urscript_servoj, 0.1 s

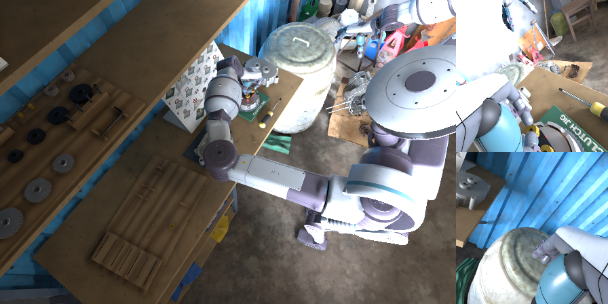R joints 62 140 -78 133 66 -11 48, 299 -653 152, -1 0 -100, 94 -35 0, 119, tips 21 -14 152, 30 130 154, 6 130 155. L joints 111 9 -92 80 114 -61 -54, 653 -250 99, 0 -1 -100, 44 90 -1, 4, tips 25 -41 132, 26 -75 136, 9 -56 79. Torso joints 447. Base. Camera 324 556 1185, 23 -37 -90, -89 -44 -5
servoj([1.0871, 2.4372, -1.3662, 2.3153, 1.1461, -0.1954, 0.8412]) # right
rq_move(0) # right
set_thumb([0.021, -0.014, 0.152]) # right
set_index([0.030, 0.130, 0.154]) # right
set_middle([0.006, 0.130, 0.155]) # right
servoj([1.9303, 0.1605, -1.5981, 1.3970, 1.9864, -1.0646, -0.9342]) # left
rq_move(246) # left
set_thumb([0.025, -0.041, 0.132]) # left
set_index([0.026, -0.075, 0.136]) # left
set_middle([0.009, -0.056, 0.079]) # left
set_torso([0.447])
set_base([0.000, 0.000, 0.0000])

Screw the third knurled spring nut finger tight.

servoj([1.0859, 2.4357, -1.3675, 2.3135, 1.1470, -0.1931, 0.8401]) # right
servoj([1.9059, 0.0390, -1.5586, 1.1940, 2.0902, -1.3812, -1.3885]) # left
rq_move(255) # left
set_thumb([0.025, -0.047, 0.130]) # left
set_index([0.028, -0.067, 0.132]) # left
set_middle([0.009, -0.056, 0.078]) # left
set_base([0.000, 0.000, 0.0001])
